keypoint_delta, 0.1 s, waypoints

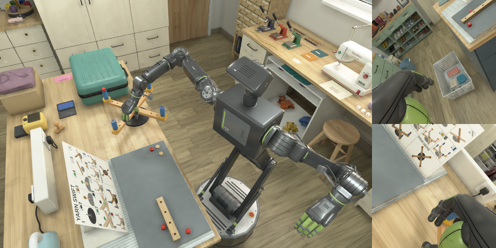R -306 1021 1010, 0 100 2, -68 1 -73, 35, tips 14 22 124, 24 71 125, 6 72 125, -10 40 66, -21 39 60. L 471 943 395, 1 100 0, 86 0 52, 96, tips 15 12 123, 21 -106 124, 4 -106 125, -13 -107 122, -28 -104 102. Base. Camera 1150, 0 72 69, 100 0 0

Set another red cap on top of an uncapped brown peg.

R528514467496500508505500490t500500500i500500500m500500500r500501499l500500500 L500500500500500500500500500 B500500500
